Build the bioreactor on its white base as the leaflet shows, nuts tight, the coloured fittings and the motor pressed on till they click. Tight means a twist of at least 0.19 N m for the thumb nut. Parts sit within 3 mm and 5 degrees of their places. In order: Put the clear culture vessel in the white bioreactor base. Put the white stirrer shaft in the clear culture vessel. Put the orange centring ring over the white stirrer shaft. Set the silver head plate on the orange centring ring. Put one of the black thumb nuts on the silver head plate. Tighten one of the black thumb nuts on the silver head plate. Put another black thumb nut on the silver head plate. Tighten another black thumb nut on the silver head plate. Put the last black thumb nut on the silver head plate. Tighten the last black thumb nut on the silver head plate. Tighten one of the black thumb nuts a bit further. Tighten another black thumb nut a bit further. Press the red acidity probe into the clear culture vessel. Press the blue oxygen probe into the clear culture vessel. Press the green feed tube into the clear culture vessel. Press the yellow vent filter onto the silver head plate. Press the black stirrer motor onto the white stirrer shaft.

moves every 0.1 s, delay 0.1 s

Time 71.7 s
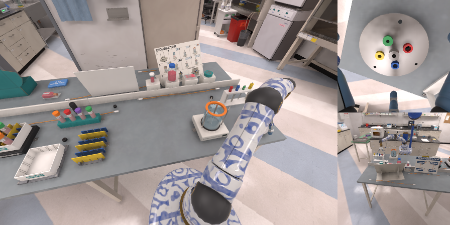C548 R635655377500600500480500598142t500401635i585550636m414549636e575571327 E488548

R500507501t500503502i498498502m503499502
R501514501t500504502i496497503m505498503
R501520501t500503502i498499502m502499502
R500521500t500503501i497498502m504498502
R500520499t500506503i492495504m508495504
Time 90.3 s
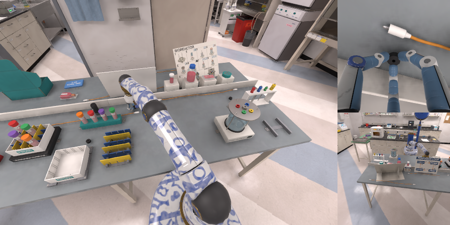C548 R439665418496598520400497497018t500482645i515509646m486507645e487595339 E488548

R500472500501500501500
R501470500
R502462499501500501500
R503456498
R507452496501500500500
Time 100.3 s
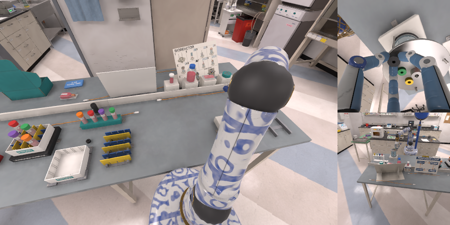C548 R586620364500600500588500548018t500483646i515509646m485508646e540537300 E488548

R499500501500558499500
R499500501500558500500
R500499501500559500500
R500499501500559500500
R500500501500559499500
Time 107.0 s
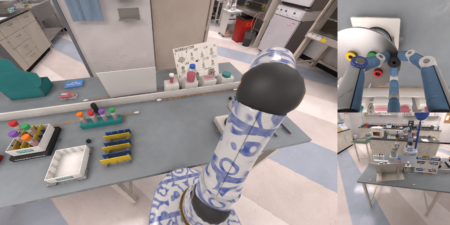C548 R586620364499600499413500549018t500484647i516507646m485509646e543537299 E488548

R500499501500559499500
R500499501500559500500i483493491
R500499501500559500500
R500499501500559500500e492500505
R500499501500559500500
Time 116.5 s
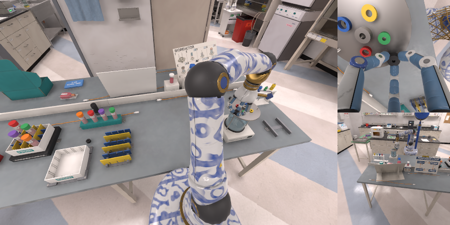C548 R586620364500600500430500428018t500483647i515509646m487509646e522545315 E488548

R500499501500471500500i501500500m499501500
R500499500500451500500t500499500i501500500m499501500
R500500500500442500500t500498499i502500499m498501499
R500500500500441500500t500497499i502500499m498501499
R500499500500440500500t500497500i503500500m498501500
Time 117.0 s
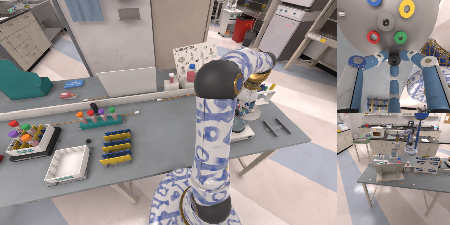C548 R586620364501600499519499402026t500479646i518511646m484511646e528541310 E488548

R500499500501441501500i502500500
R500500500501441501500i501500500m499501500
R500500500500441500500m498500500
R500500500500441500500
R500500500500441501500
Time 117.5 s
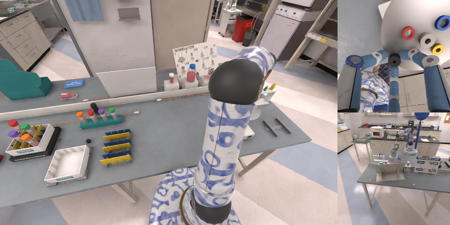C548 R586620364501600500593499463028t500477647i520511646m482511646e534538305 E488548

R500499500500441501500
R500499500500441500500
R500500500500442500500
R501500500500442501500
R501500500500441501500
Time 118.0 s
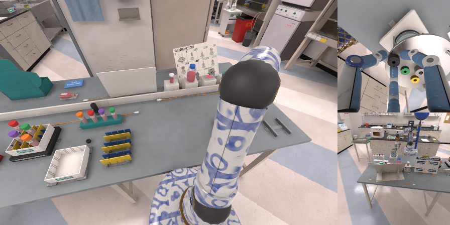C548 R586620364500600500574500567029t500477647i520511646m481511646e538537302 E488548

R500500500500441501500
R499500499500441501500
R500500500501441500500
R501500500501441500500
R500499500500441500500
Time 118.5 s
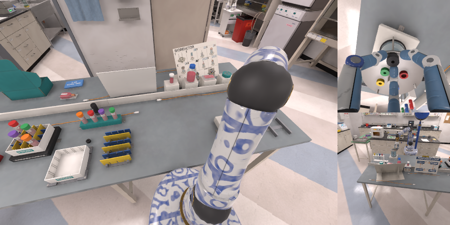C548 R586620364500600500473500596029t500477647i520511646m481511646e541537300 E488548

R500499500500441500500
R500500500500441500500
R500500500500441501500
R500500500500442501500
R500500500500442500500
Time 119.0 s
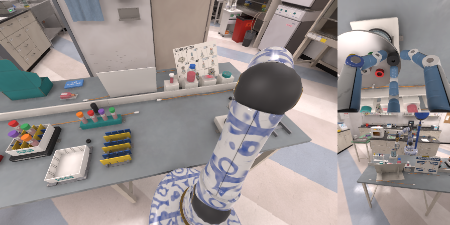C548 R586620364500600499400500508029t500477647i520511646m481511646e544537299 E488548

R499500500501441500500
R499500500501440500500e500499499
R500500500500445500500
R500500500500466500500
R501500500500488500500
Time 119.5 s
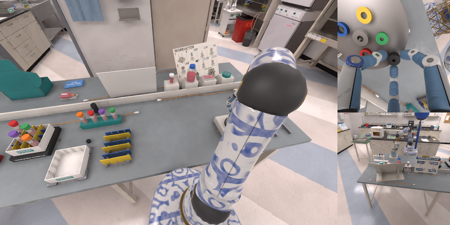C548 R586620364500600500429500429029t500477647i520511646m481511646e544537298 E488548

hold
hold
R500500500500503500500t500503500i498499500m502499500
R500499499500509500500t500505500i496498500m504497500
R500500500500529500500t500505500i496498500
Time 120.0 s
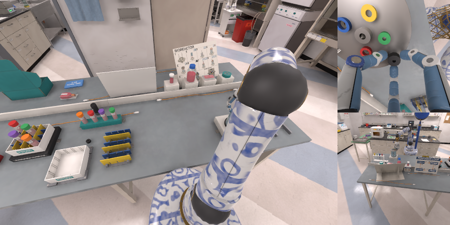C548 R586620364500600499426500433025t500480647i518510646m483510646e544537298 E488548

R500500500500549500500i496498500m504497500
R499500500500557500500t500502499i499500500m502499500
R499500500500558500500t500506498i492498497m506496497
R500500500499559500500t500511495i486495493m511493493
R500500500499559500500t500515493i483492491m515491491
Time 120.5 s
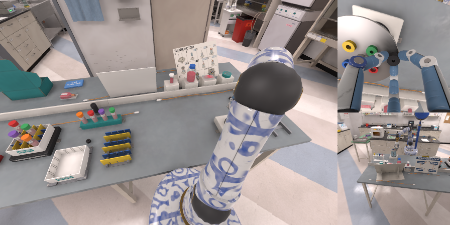C548 R586620364500600500404500528019t500482647i516509646m486509646e543537299 E488548

R500500500500560500500i485491491
R499499500500559500500m513491492
R499499500499559500500m513490492
R499499500499559500500i486491492
R499499499500559499500
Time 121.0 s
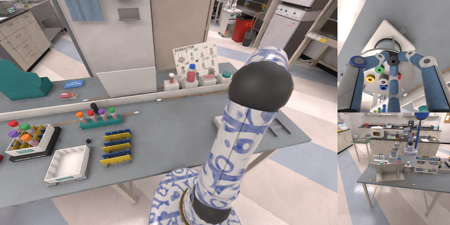C548 R586620364499600500483500599018t500482647i515509646m486509646e540537301 E488548

R499499499500559499500
R499499500500559500500
R499499500500559500500
R498499500500559500500
R498499500500559500500
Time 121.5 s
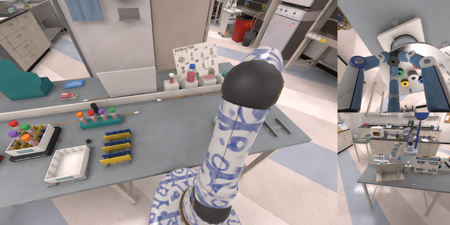C548 R586620364500600500581500558018t500483646i514509646m486509646e537537302 E488548

R499499500500559500500
R499499501500559500500i487489492m514489491e490502507
R498499501500559500500
R498499501500559499500
R499499501500559499500
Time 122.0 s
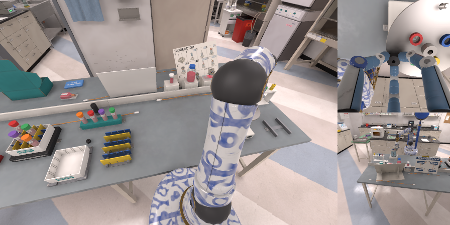C548 R586621364501600500583500444018t500483646i515509646m486509646e533539305 E488548

R499499501500559500500
R499499501500559500500
R499499501500559500500
R499499501500559500500
R500499501499559500500m512488492
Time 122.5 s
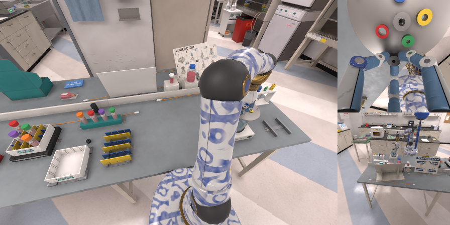C548 R586621364500600500486500401018t500483646i515509646m487509646e527541310 E488548

R500499501499560500500
R500499501500555499500e482514518
R500499501500534499500
R500499501500512500500
hold
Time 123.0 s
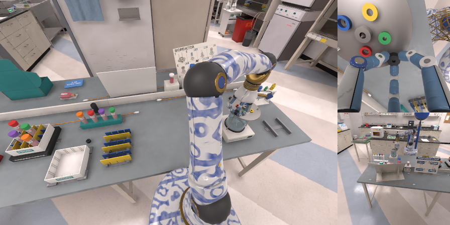C548 R586620364500600500429500429018t500483647i516509646m487509646e521545316 E488548

hold
R500485500t500507497i492494496m506494496e495503504
R497472500500498500500t500501500i499500500m500500501e489506506
R481471499500492500500t500499500i501500500m499501500e482500495
R463482498500484500500t500490502i509506502m491506502e477492480
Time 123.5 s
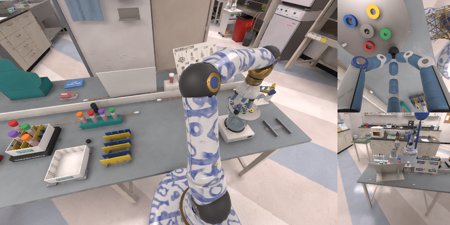C548 R582612364500600500433500426014t500484646i513507645m488508645e516546316 E488548

R452494496500478501500t500490501i509506501m490505501
R447503495500476501500t500493500
R445508495500475501500
R444509496499475501500
R446509496499476502500
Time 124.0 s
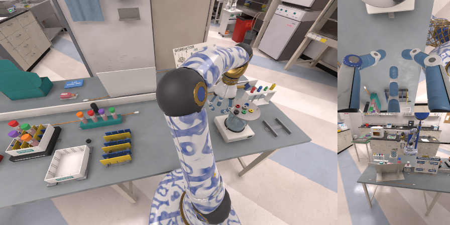C548 R551614362499600500475500403035t500474647i522513646m478513646e505540298 E488548

R446510496500476502500
R446510495501476501500
R446509495501476501500
R446509496500476502500
R446510496500476502500
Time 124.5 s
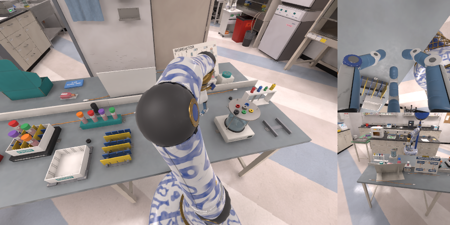C548 R524618360498600501516501401035t500474647i522513646m478513646e499538284 E488548

R446510496501476501500
R446510496501476501500
R446510496501476501500
R446509497501476501500
R446509496501476502500
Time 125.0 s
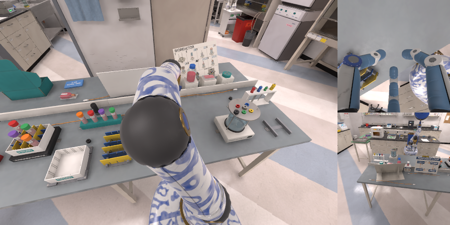C548 R494624358497600501558503419035t500474647i522513646m478513646e495539279 E488548

R446510496501476502500e497501501
R446510497502476501500e495503503
R447509497502476502500e488507503
R446509497502476502500e483510503
R446510497502477501500
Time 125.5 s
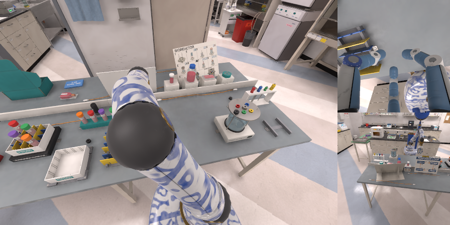C548 R465629355495600502588505453035t500474647i522513646m478513646e488543279 E488548

R446510497502477501500
R446510497502476502500
R447510497502476502500
R446510498502476501500
R446510498502476501500
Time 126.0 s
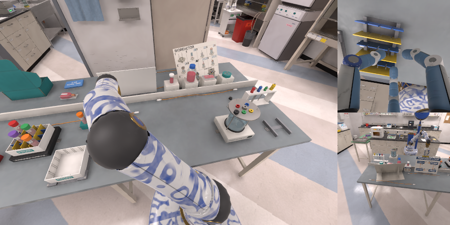C548 R435635353494600503600506496035t500474647i522513646m478513646e477552283 E488548

R446510497502476502500
R446509497502476502500
R446510497502476501500
R446510498502477501500e477534515
R446510499503477502500
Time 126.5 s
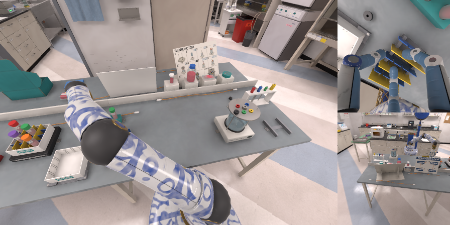C548 R405640351493600503591505540035t500474647i522513646m478513646e465567290 E488548

R450512498503475502500
R457514499502477502500
R470516501501486502500
R483517502
R493511502
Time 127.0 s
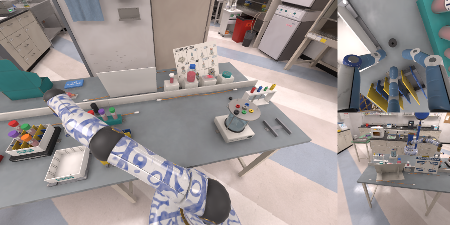C548 R386648349491599503574505567035t500474647i522513646m478513646e458587300 E488548

R498504501
hold
R500499500500500500500
hold
R500500501
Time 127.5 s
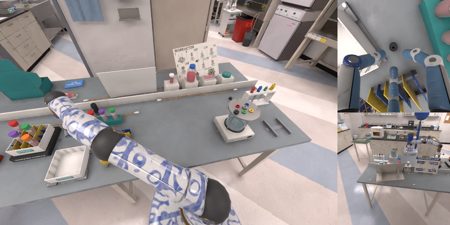C548 R385649350490599503574505567035t500474647i522513646m478513646e458588301 E488548

hold
hold
R499510500
R498520500
R498523500
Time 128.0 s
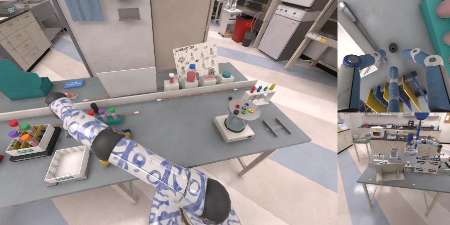C548 R384654350490599503574505567035t500474647i522513646m478513646e457590301 E488548

R500520500
R501512500
R500504500
hold
hold
